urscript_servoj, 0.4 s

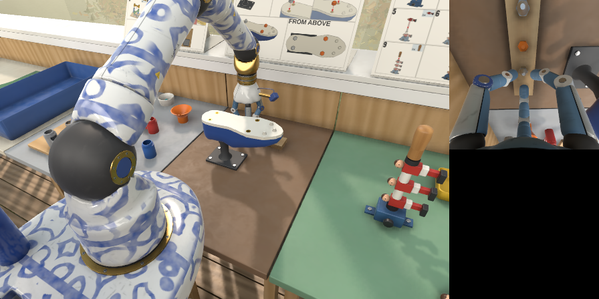R joints -5 56 -2 76 3 48 -147, 621 38 57, 0 0 -100, -86 52 1, 25, tips 0 -21 147, 18 11 147, -18 10 146. Torso joints 581. Base. Camera -114 -328 589, 67 42 -61, 49 -87 -7
servoj([-0.0909, 0.9758, -0.0417, 1.3329, 0.0515, 0.8374, -2.5635])
rq_move(209)
set_thumb([0.000, -0.021, 0.147])
set_index([0.018, 0.011, 0.147])
set_middle([-0.018, 0.010, 0.146])
set_torso([0.581])
set_base([0.000, 0.000, 0.0000])

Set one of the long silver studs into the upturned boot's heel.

servoj([-0.0850, 1.0301, -0.0352, 1.3179, 0.0464, 0.7959, -2.5632])
set_thumb([0.000, -0.021, 0.146])
set_middle([-0.018, 0.010, 0.147])
set_base([0.000, 0.000, 0.0001])
